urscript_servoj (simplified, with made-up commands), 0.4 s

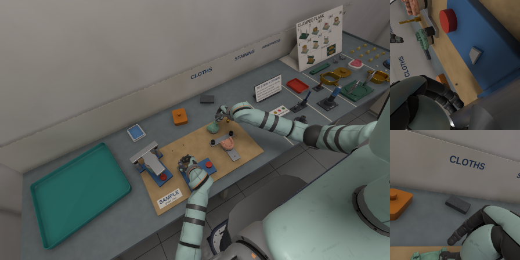R joints 29 20 -33 90 25 -78 106, 550 -115 106, 25 40 -88, 86 -52 0, 5, tips 13 27 104, 13 52 105, 6 37 62. L joints 5 20 -38 106 -7 -63 -6, 442 154 66, 63 55 -55, -58 80 13, 27, tips 13 -19 104, 20 -59 105, 5 -59 105. Torso joints 395. Base. Camera 63 234 827, 54 -25 -80, -50 -86 -8
right: servoj([0.5011, 0.3522, -0.5698, 1.5657, 0.4375, -1.3536, 1.8481])
right: rq_move(239)
right: set_thumb([0.013, 0.027, 0.104])
right: set_index([0.013, 0.052, 0.105])
right: set_middle([0.006, 0.037, 0.062])
left: servoj([0.0916, 0.3470, -0.6604, 1.8570, -0.1221, -1.0962, -0.1091])
left: rq_move(170)
left: set_thumb([0.013, -0.019, 0.104])
left: set_index([0.020, -0.059, 0.105])
left: set_middle([0.005, -0.059, 0.105])
set_torso([0.395])
set_base([0.000, 0.000, 0.0000])

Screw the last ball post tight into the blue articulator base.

right: servoj([0.5020, 0.3516, -0.5698, 1.5647, 0.4377, -1.3540, 1.8480])
right: rq_move(240)
right: set_thumb([0.012, 0.027, 0.104])
right: set_index([0.013, 0.052, 0.106])
left: servoj([0.0481, 0.2119, -0.6417, 1.7825, -0.4225, -1.1270, 0.1454])
left: rq_move(169)
